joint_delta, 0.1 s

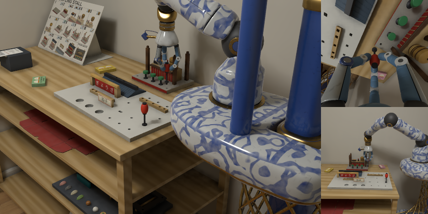R joints -22 60 -64 100 60 63 29, 508 -167 121, -1 0 -100, -4 -100 0, 20, tips 0 -17 146, 16 9 147, -16 9 147. Torso joints 591. Base. Camera -528 890 647, 64 -64 -43, -70 -72 1

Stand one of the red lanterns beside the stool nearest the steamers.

R537524520460512495498485t500506498i493497497m509495496 B500500500
